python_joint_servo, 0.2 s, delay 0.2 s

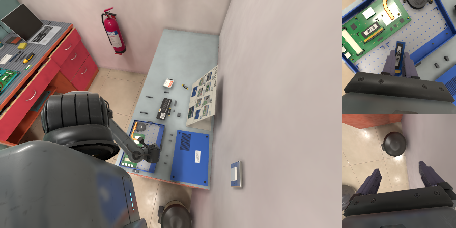R joints -34 60 -43 135 -6 -65 -167, 114 -223 160, 12 4 -99, 87 -49 9, 94. L joints -21 43 -55 111 42 -88 -53, 122 302 75, -10 41 -91, 97 24 0, 20. Torso joints 648. Base. Head 70 63. Camera 181 60 961, 15 43 -89, 94 -33 0
right.servo_j([-0.599, 1.043, -0.744, 2.353, -0.098, -1.135, -2.916])
right.gripper.move(0.094)
left.servo_j([-0.366, 0.750, -0.967, 1.940, 0.734, -1.539, -0.930])
left.gripper.move(0.020)
torso.move(0.648)
base.move(0.000, 0.000, 0.000)
head.move(1.230, 1.096)

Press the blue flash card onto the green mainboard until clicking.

right.servo_j([-0.598, 1.042, -0.744, 2.352, -0.099, -1.134, -2.916])
left.servo_j([-0.487, 0.682, -0.900, 1.939, 0.934, -1.562, -0.890])
left.gripper.move(0.000)
head.move(1.228, 1.096)
